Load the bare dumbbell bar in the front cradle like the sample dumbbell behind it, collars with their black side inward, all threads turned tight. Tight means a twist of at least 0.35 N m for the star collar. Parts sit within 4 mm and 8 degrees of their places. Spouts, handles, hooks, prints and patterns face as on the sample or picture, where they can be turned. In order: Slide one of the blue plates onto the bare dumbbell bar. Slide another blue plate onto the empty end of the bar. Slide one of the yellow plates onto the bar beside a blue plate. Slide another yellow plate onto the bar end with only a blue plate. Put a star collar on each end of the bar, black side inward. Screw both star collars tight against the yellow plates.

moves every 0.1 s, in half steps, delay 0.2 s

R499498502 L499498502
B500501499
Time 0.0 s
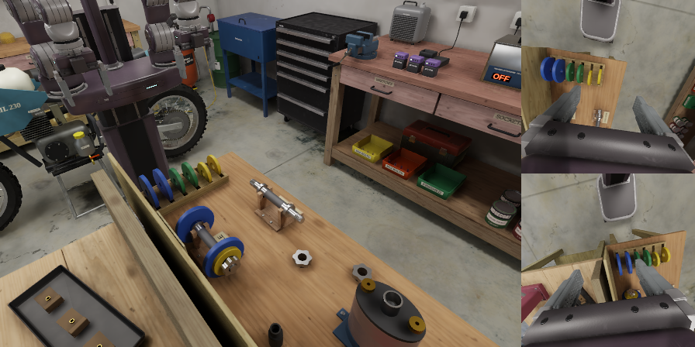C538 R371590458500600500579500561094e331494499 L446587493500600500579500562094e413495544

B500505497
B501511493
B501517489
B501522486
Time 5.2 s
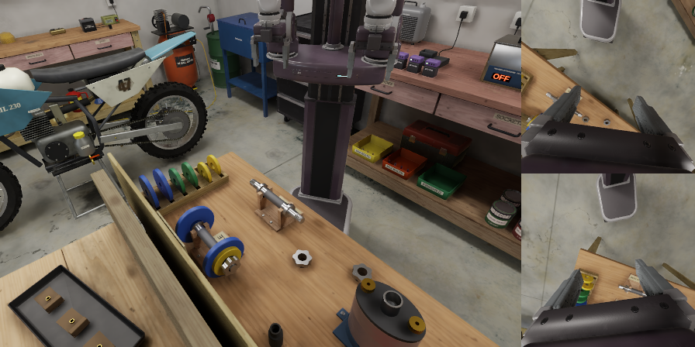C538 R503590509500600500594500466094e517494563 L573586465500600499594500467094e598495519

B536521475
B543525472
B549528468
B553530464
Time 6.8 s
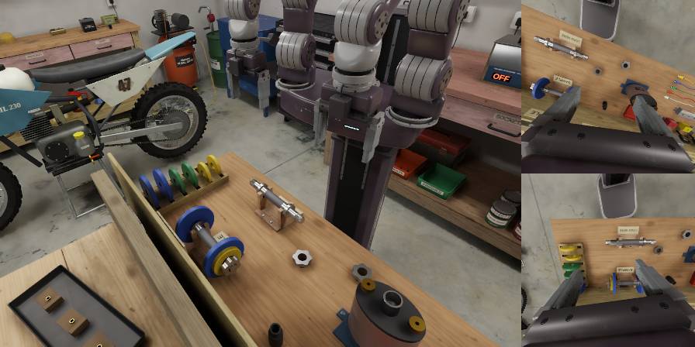C538 R486590441500600501574500433094e520494490 L534587373500600500574500433094e579495418

B518511488
B510506493
hold
hold
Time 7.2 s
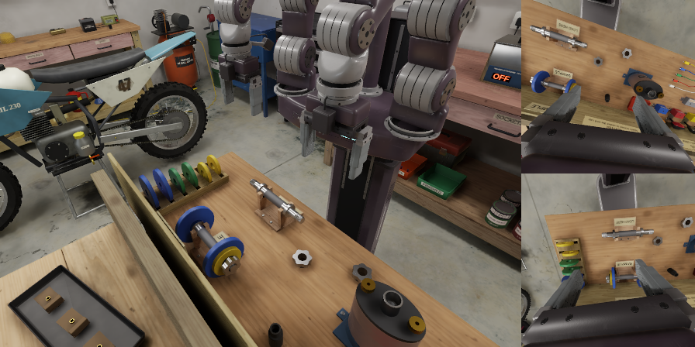C538 R482590433500600501570500429094e519494479 L527587364500600500571500430094e574495404

hold
hold
hold
hold
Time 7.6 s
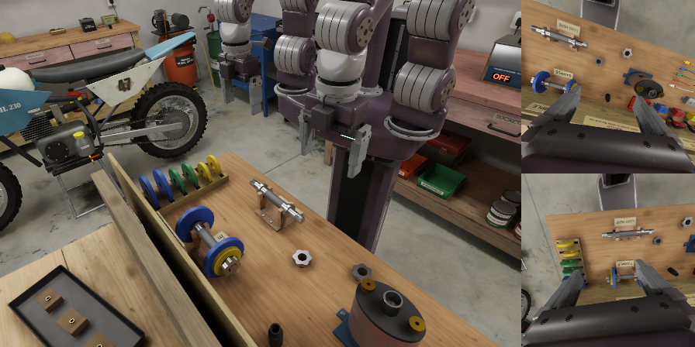C538 R482590435500600500570500429094e518494478 L527587365500600500571500430094e573495403

hold
hold
hold
R492500502502508500460
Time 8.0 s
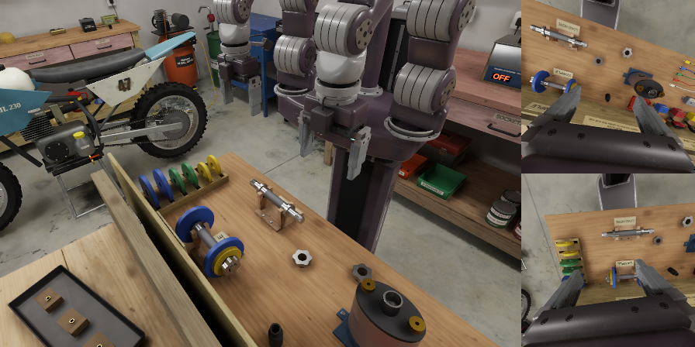C538 R482590434500600501570500429094e518494478 L527587364500600500571500430094e573495403

R480504501503518497460
R469506501503526497460
R464510503506530499480
R457512502506534499500
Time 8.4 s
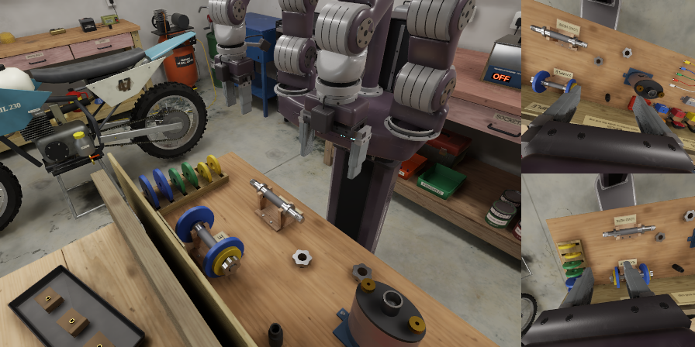C538 R478591434502600502562500421036e515494475 L527587364500600500571500430094e573495403

R453516501506536499500
R447520503506538499500
R443524504506538499500
R439528505504538501500
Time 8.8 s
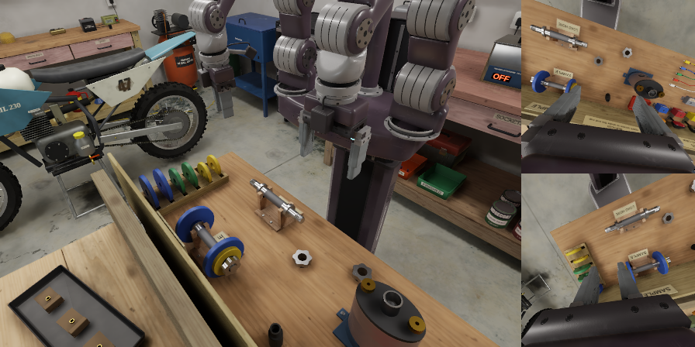C538 R469594435505600506542503409034e509496470 L527587364500600500571500430094e573495403

R437534503504538501500
R435538504503538503500
R434542506503538503500
R434546508503538503500
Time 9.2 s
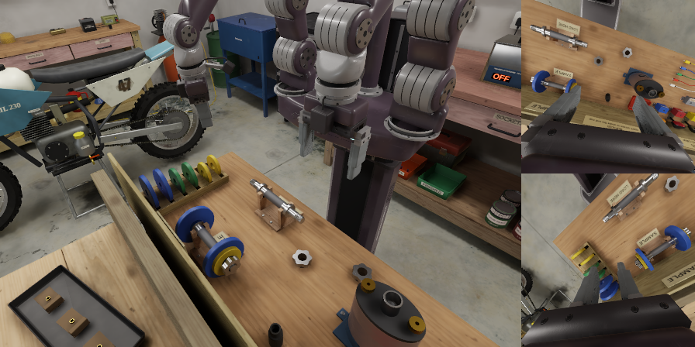C538 R454602435508599507511506401034e494502463 L527587364500600500571500430094e573495403

R434550508501538506500
R432552506501538506500
R432554508501538506500
R434556510499538506500
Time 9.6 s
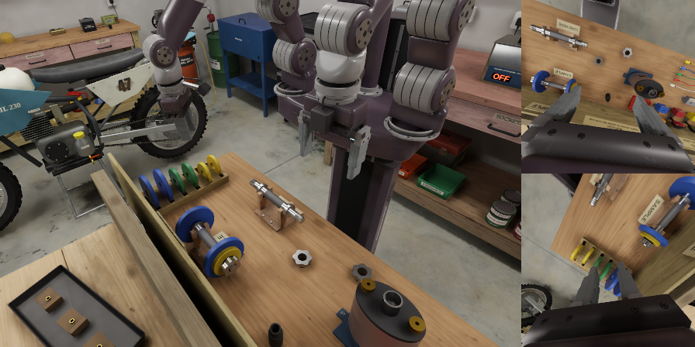C538 R441612437508599507486508401034e484508460 L527587364500600500571500430094e573495403

R437558511498538507500
R439556511498538509500
R441556512498538509500
R443554512498538509500
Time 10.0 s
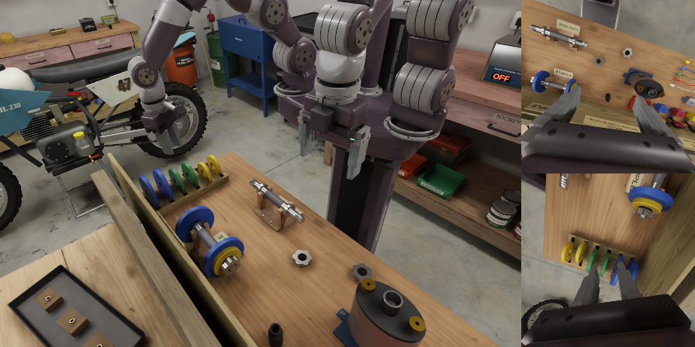C538 R425626440507600505455507411034e469521458 L526587364500600500571500430094e573495403

R447550511498538507500
R451544512496534507500
R459540510496530507500
R469532510498526507500
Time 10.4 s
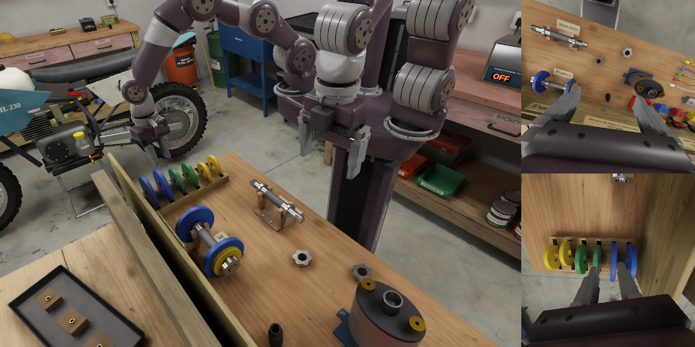C538 R414637442504600502432504427034e460532459 L526587364500600500571500430094e573495403

R477524508498520507500
R486512503497512505500
R496502501499504502500
hold
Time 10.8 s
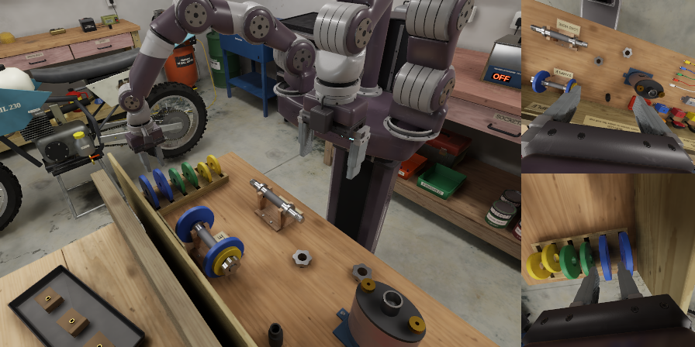C538 R408643444500600500422500438034e456537460 L526587364500600500571500430094e573495403

hold
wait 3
R506496499
hold
R504496501
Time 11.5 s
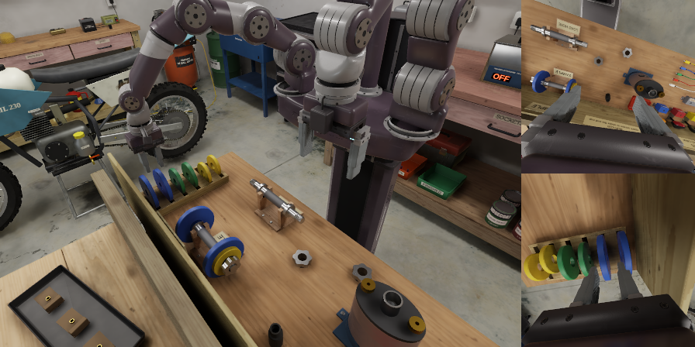C538 R408643444500600500422500438034e456537460 L526587364500600500571500430094e573495403

hold
hold
R502512508
R504528516
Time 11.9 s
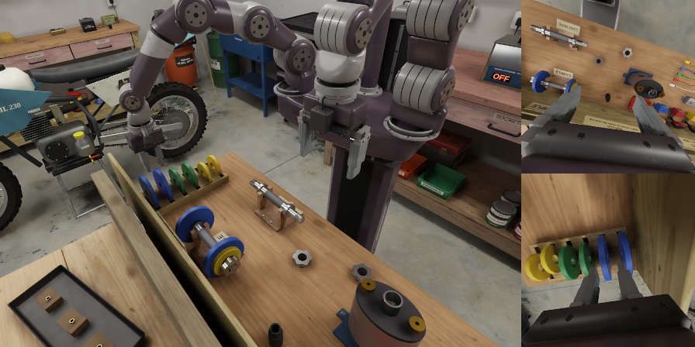C538 R409642444500600500422500438034e456536460 L527587364500600500571500430094e573495403

R504540516
R503544512
R503536505
R504522501
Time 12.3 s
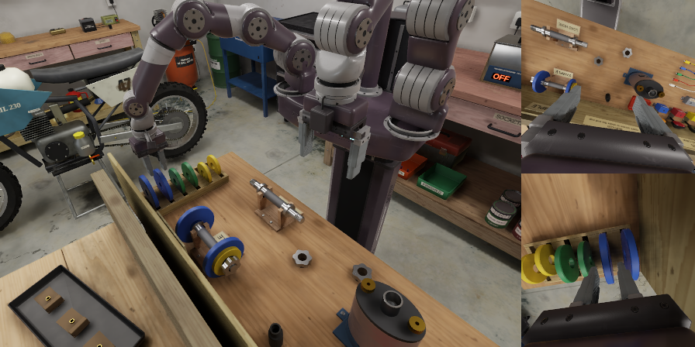C538 R409649447500600500422500438034e455540460 L526587364500600500571500430094e573495403

R502506500
hold
hold
R502498501500500500466
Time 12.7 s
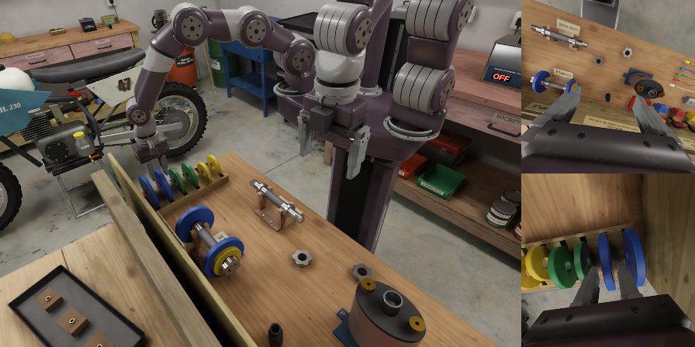C538 R409654447500600500422500438034e453544460 L527587364500600500571500430094e573495403

hold
hold
hold
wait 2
R502488500 L511502495
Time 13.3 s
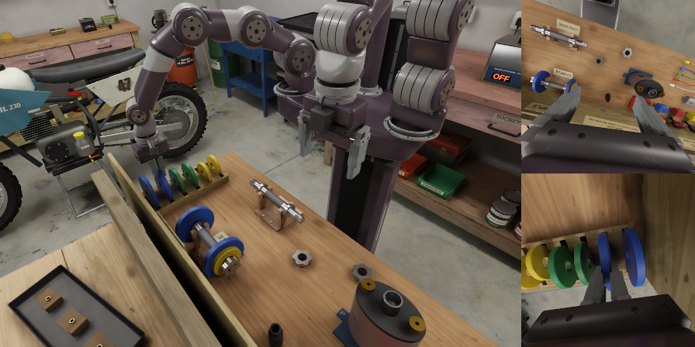C538 R409654447500600500422500438014e453544460 L526587364500600500571500430094e573495403

R502476500 L522504490499500502500
R502452500 L534502486
R505432497 L541498482
R522432482499494502500 L547498480
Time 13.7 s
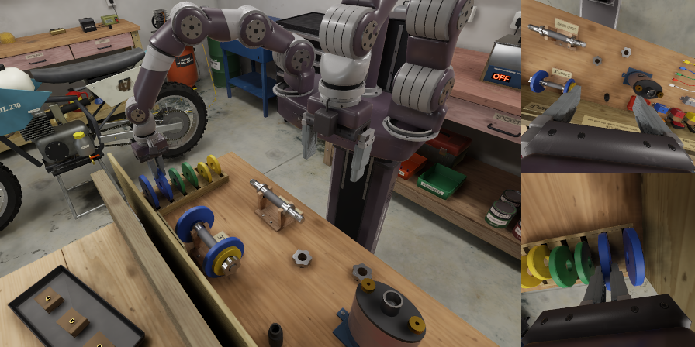C538 R409650447501600500422500438014e454541460 L529588362499600499571500430094e575495404

R541436465498488500500 L547498480
R560448450500482498500 L546498478
R570456442499476496500 L546498478
R584466440499472494500 L544498479501500498500
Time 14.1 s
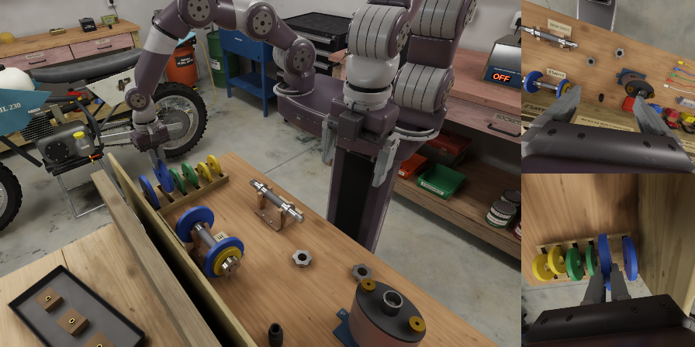C538 R416639440501600499427500432014e461531458 L539587358498600499571500430094e578494404

R593470442499470494500 L541498482
R600476445501468494500e542468463 L534498488e501502496
R603478448500466492500 L529496491
R603482450498464492500 L517496494
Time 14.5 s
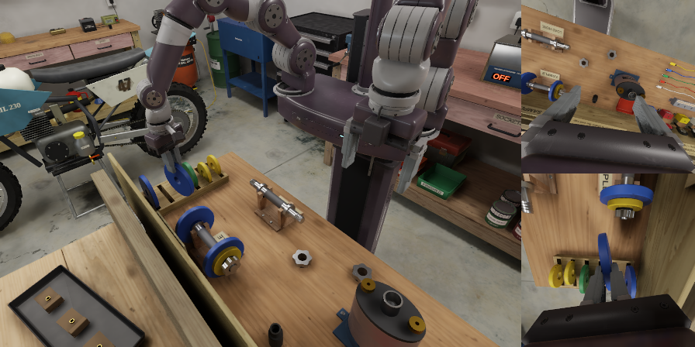C538 R432635429504600499441502419014e468525453 L546587354499600500571501430094e580494403

R602482453498464492500
R601484451498462492500
R601486449499462494500
R600488445495462495500
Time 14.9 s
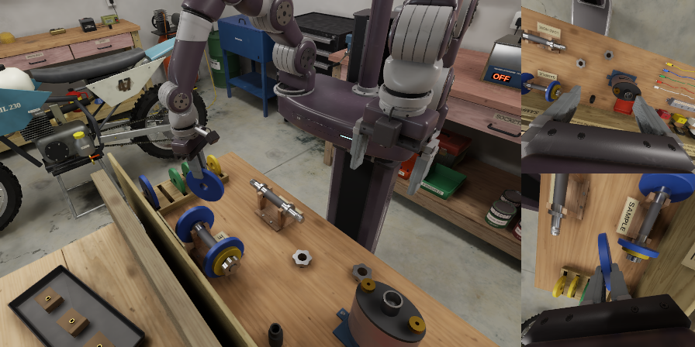C538 R455632416510599500468503405014e481519444 L548587353500600500571500430094e581494403

R597490441495462495500
R594494440493462496500
R594496438491462496500
R594500440491462496500
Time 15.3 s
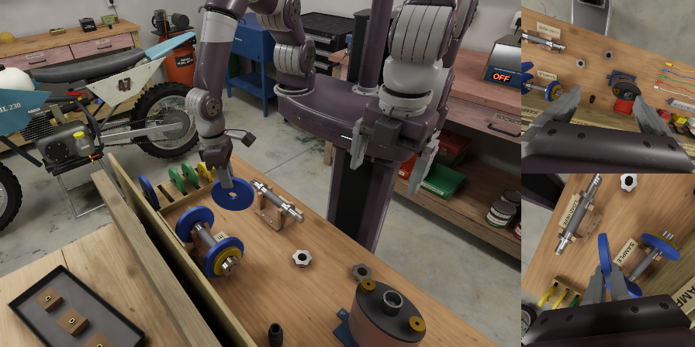C538 R476632403513599499496500400014e492518436 L548587353500600500571500430094e581494403

R595502444493462498500
R597508452495462497500
R599514459495462497500
R597524476498462499500
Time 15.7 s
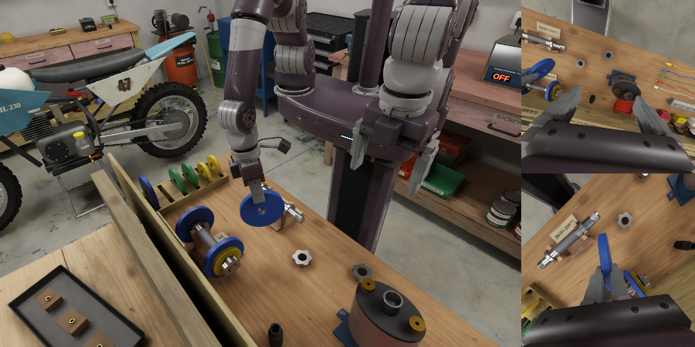C538 R495634390515599498524495403014e502520429 L549587352500600500571500430094e581494403

R591532494502464500500
R582540515504466501500
R569546529507468502500
R551546533507472502500
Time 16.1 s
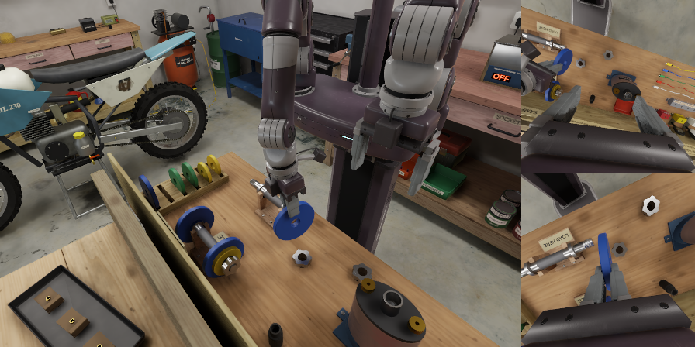C538 R513641386515599502546495411014e511525423 L549587352500600500571500430094e581494403

R537542526507478502500
R520522516504488501500
R506502507
hold
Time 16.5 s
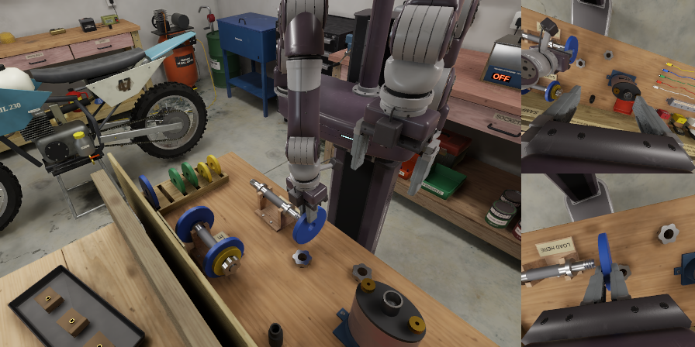C538 R523652391511599509562501421014e519532418 L549587352500600500571500430094e580494403

hold
hold
hold
hold
hold
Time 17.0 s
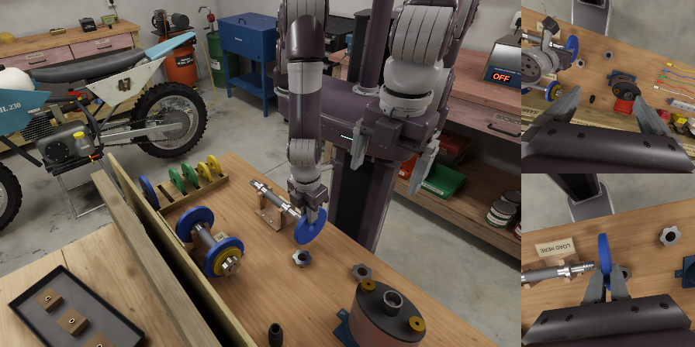C538 R523652391511599509562500422014e519533417 L549587352500600500571500430094e580494403

R499492504 L499498506
L500496508
R499492504
hold
hold
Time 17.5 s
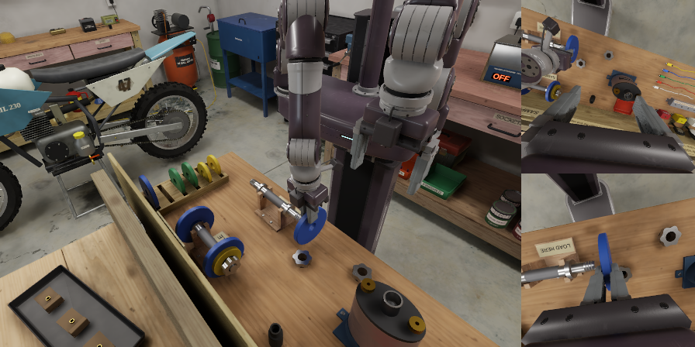C538 R523652392511599509562500422014e519533417 L549587353500600500571500430094e581494404

hold
R495494505
R488494509
R483494516
R480494521
R478494528
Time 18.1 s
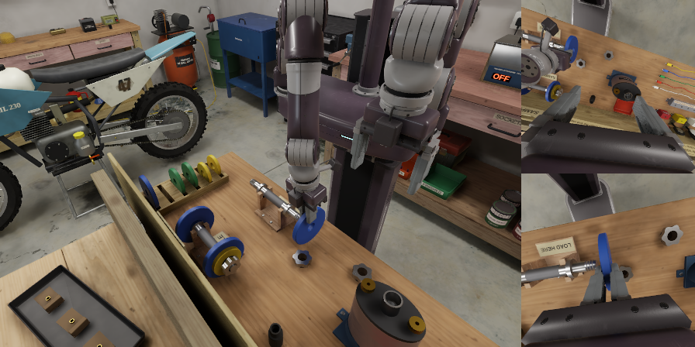C538 R522652392511599509562500422014e518533417 L549587353500600500571500430094e581494404

R475492531
R474490535
R474492535
R477492530
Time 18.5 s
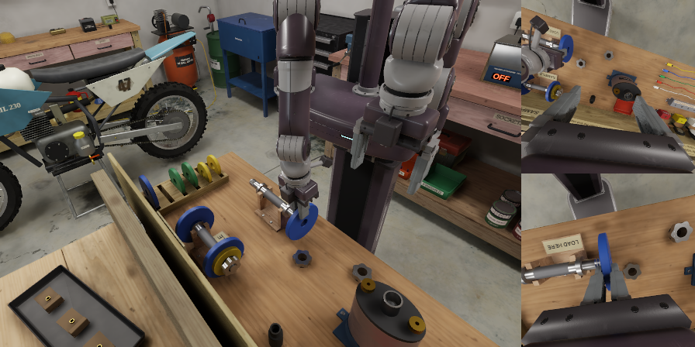C538 R517653397511599509562500422014e515531419 L549587353500600500571500430094e581494404

R479494526
R486494520
R491494513
R496494507
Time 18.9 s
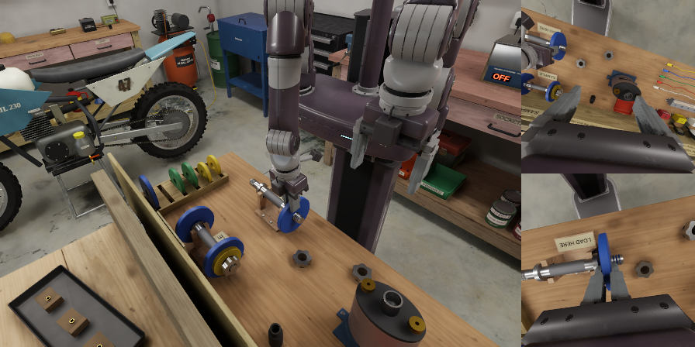C538 R512653404511599509562500422014e511530421 L549587353500600500571500430094e581494404

hold
hold
R500500502500498500512
hold
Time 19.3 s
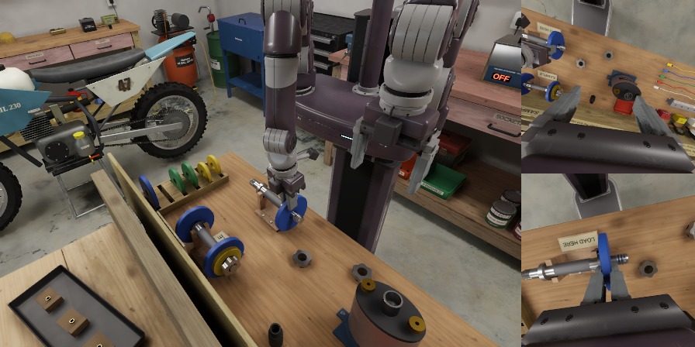C538 R511653405512599509562500422014e510530422 L549587353500600500571500430094e581494404

hold
hold
R499494504
R499482502
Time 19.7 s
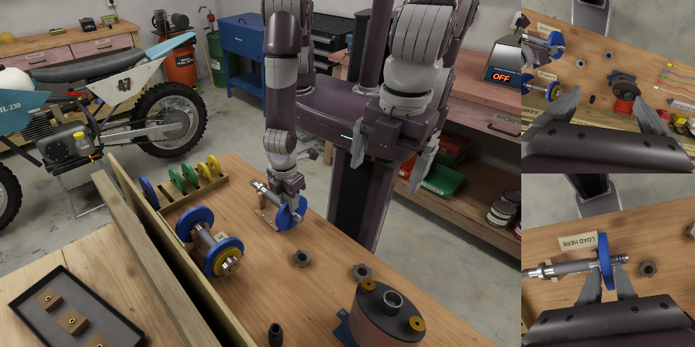C538 R511653405512599510563500422026e510530421 L549587353500600500571500430094e581494404

R498464500
R496444499
R483438498500506500514
R467446500500514500500
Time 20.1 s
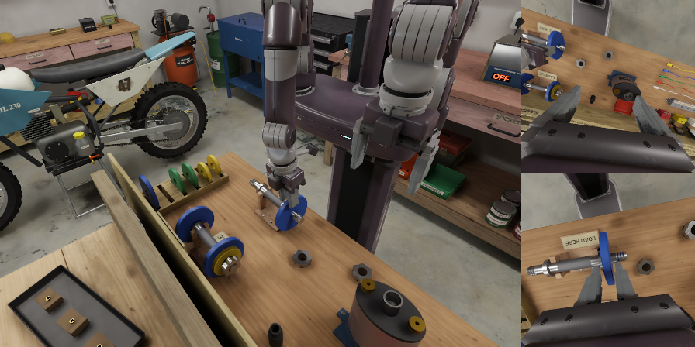C538 R511646404512599509563500422026e510524425 L549587353500600500571500430094e581494404

R449456502502524501500
R435464504504530501500
R423472506505534503500
R416480508505538503500
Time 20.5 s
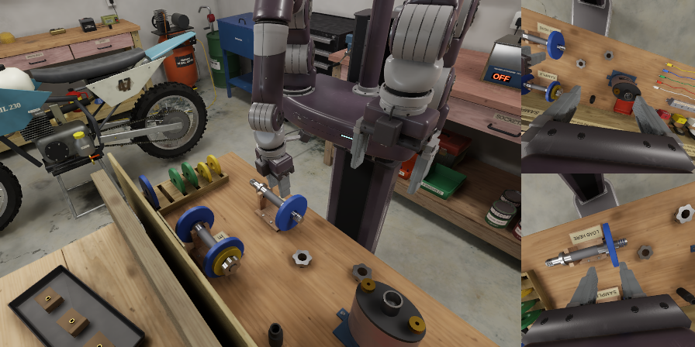C538 R503636404512599508552501415040e507519430 L549587353500600500571500430094e581494404

R408486512505538503500
R401490516505538503500
R396494519505538505500
R394498522505538505500
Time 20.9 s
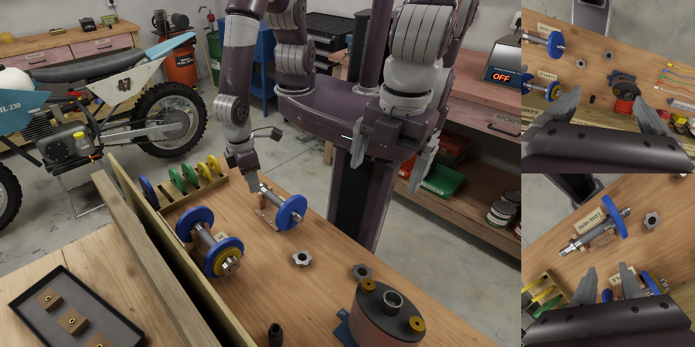C538 R481632407514599508524505403040e494518435 L549587353500600500571500430094e581494404

R393502524503540505500
R392504529502540508500
R394508530502538508500
R395510534502538508500
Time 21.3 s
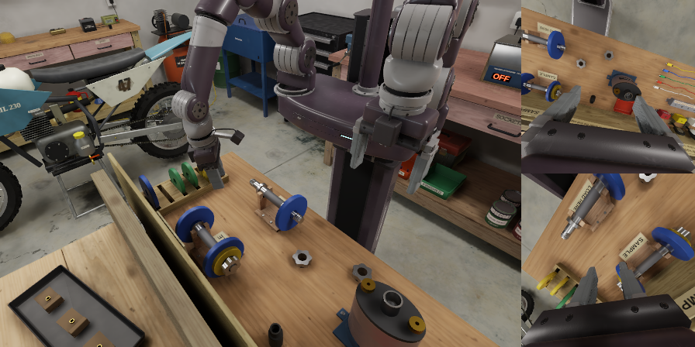C538 R461632412514599507498508400040e485521438 L549587353500600500571500430094e581494404

R396512536502538508500
R396516540500538508500
R397518544500538510500
R398518546498538511500
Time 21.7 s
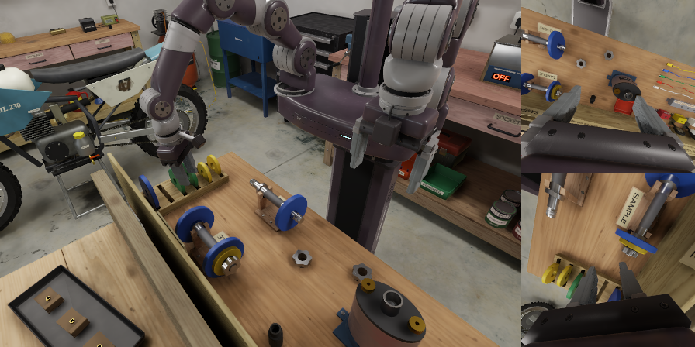C538 R436635420511599505467508406040e470528445 L548587353500600500571500430094e581494404

R404518546498538511500
R409518547497538511500
R416516545497536511500
R426516543497534511500
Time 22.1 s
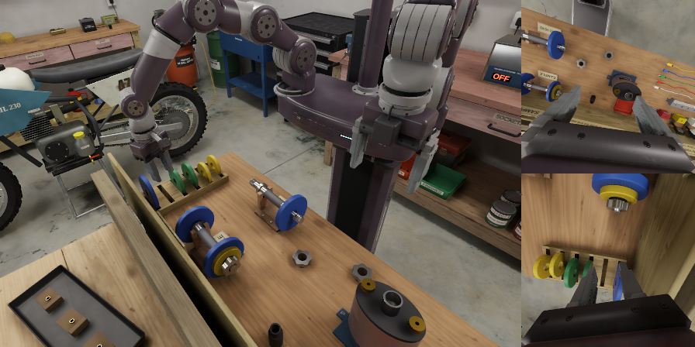C538 R418639429506600502444505417040e462534450 L548587353500600500571500430094e581494404

R437514538497530511500
R450510531496526509500
R468506520498518507500
R486502510
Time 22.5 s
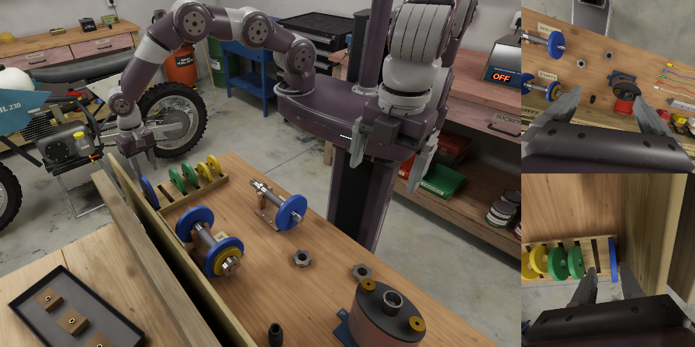C538 R403642438500600499426499433040e455540456 L548587353500600500571500430094e581494404

R499500502500502502500
hold
hold
hold
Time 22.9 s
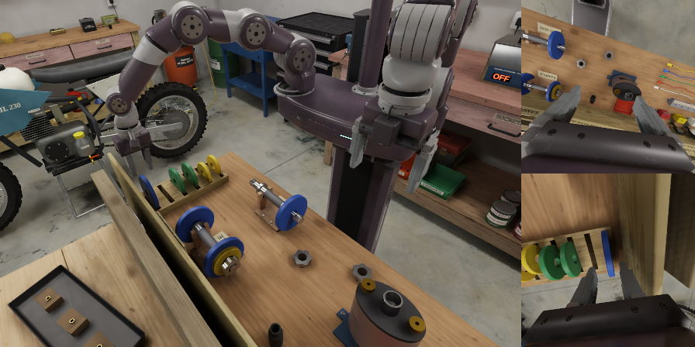C538 R400643440498600498422497438040e453542458 L548587353500600500571500430094e581494404

hold
hold
R504498499
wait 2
R502496500
hold
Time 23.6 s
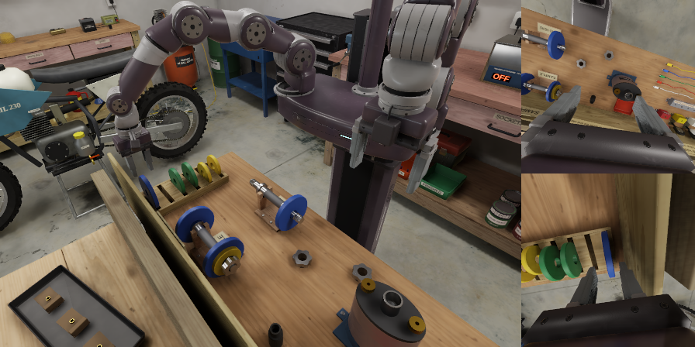C538 R400643440498600498422497438040e453542458 L548587353500600500571500430094e581494404

hold
R502512500
R502526500
R502538500
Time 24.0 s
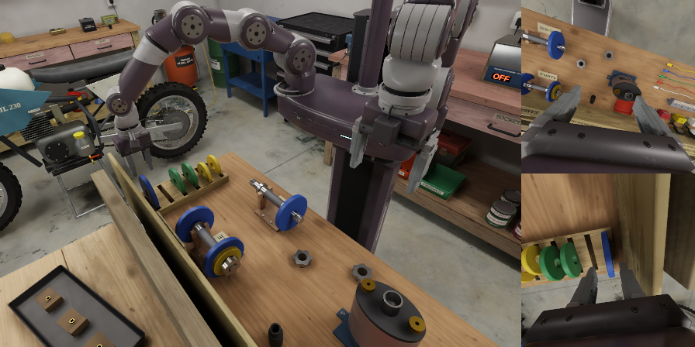C538 R400643440497600498422497438040e453542458 L548587353500600500571500430094e581494404

R502544500
R500534500
R502520500
hold
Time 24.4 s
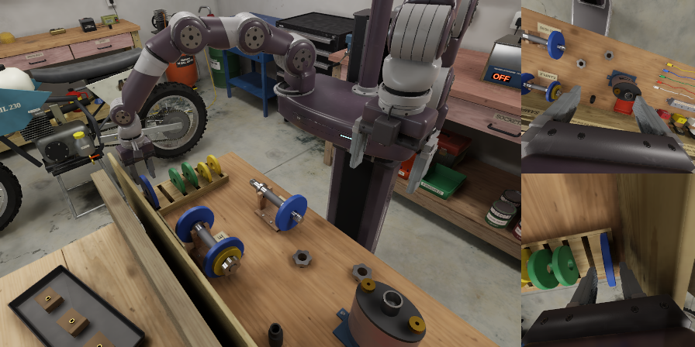C538 R400652439498600498422497438040e451549457 L548587353500600500571500430094e581494404

R502500501
hold
R502498501500500500460
hold
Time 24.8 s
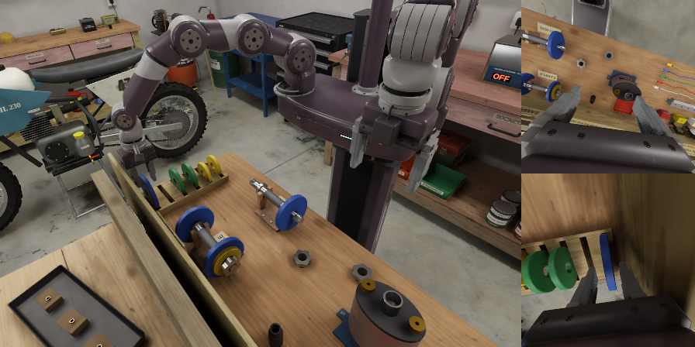C538 R400654440498600498422497438040e451550457 L548587353500600500571500430094e581494404

hold
R502498500
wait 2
R502488500
R502476500
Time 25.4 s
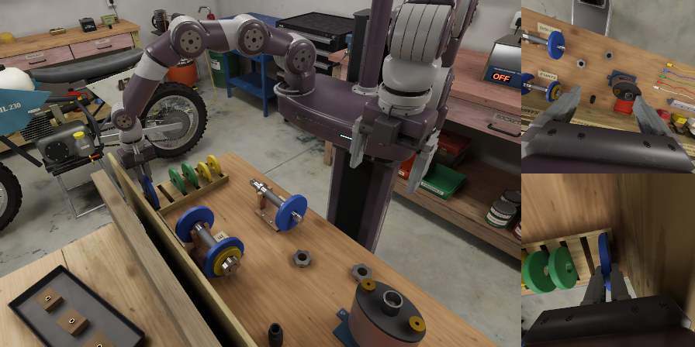C538 R400654440498600498422498438014e451550457 L548587353500600500571500430094e581494404

R502452500
R504432501
R516430498500492500500
R529434493500480498500
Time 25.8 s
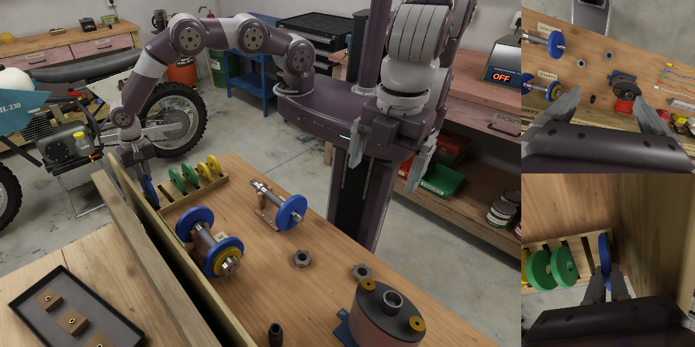C538 R400649439498600498422498438014e453545458 L548587353500600500571500430094e581494404

R541446490501472496500
R549456488501468496500
R557466490502466493500
R564470491502464493500
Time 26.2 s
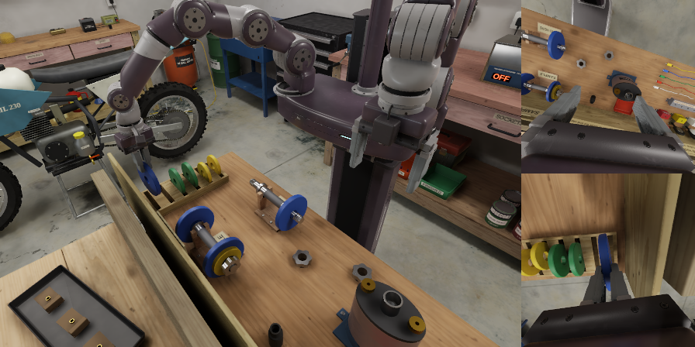C538 R406638438501600499433500426014e458535457 L548587353500600500571500430094e581494404

R570478493500462492500
R573482495500462492500
R576490500502462491500
R577496502500462492500
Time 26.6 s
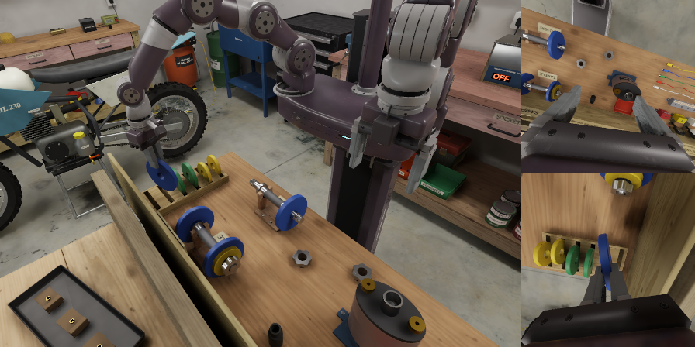C538 R419634436506600500455503411014e464528456 L548587353500600500571500430094e581494404

R578504508500462492500
R577508512502462491500
R578512518502462491500e511488487 Le500502498
R579516520502462489500
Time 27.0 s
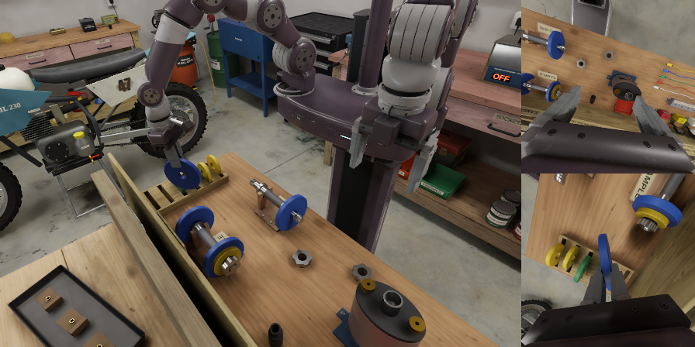C538 R435635436511599503483505402014e469524454 L548587353500600500571500430094e581494404

R576518523502464489500
R574520523502464491500
R572522524502462491500
R572522524502462489500
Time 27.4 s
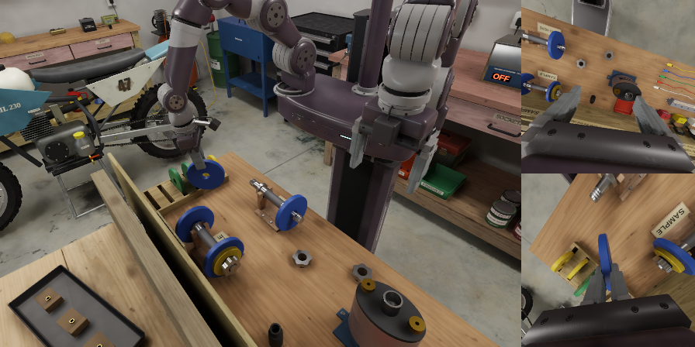C538 R451641440516598507511505401014e471522452 L548587353500600500571500430094e581494404

R567520523500464490500
R563520522500464490500
R556518519502464489500
R551516516502466491500
